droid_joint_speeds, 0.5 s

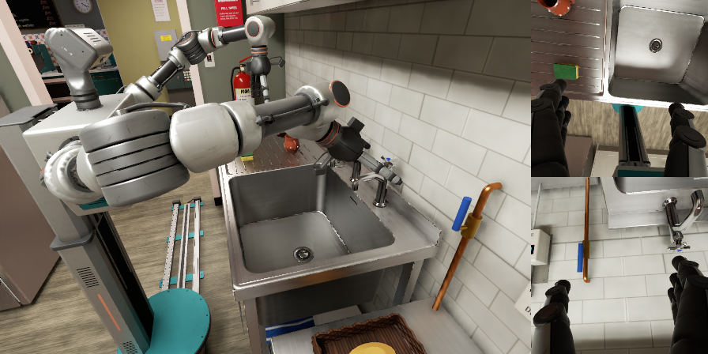R joints 127 51 -124 86 -102 44 135, 749 -365 575, 80 -2 -60, 2 100 -1, 126, tips 0 -75 145, 23 74 147, 0 74 147, -23 74 147. L joints 126 25 -113 68 -58 97 -52, 593 160 636, 0 0 -100, 0 -100 0, 126, tips 0 76 145, 23 -74 147, 0 -74 147, -23 -74 147. Torso joints 715. Base. Camera 374 -857 886, 17 85 -51, 97 -24 -6

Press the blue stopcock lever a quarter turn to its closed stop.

[-0.79, 0.00, 0.65, -0.11, -1.46, -0.30, 0.87, 0.00, 0.000, 0.000, 0.000, 0.000, 0.000, 0.000, 0.000, 0.000, 0.000, 0.000, 0.000, 0.000, 0.00, 0.00, 0.00, 0.01, 0.00, -0.01, 0.00, 0.00, 0.000, 0.000, 0.000, 0.000, 0.000, 0.000, 0.000, 0.000, 0.000, 0.000, 0.000, 0.000, 0.003, 0.000, 0.000, 0.000]
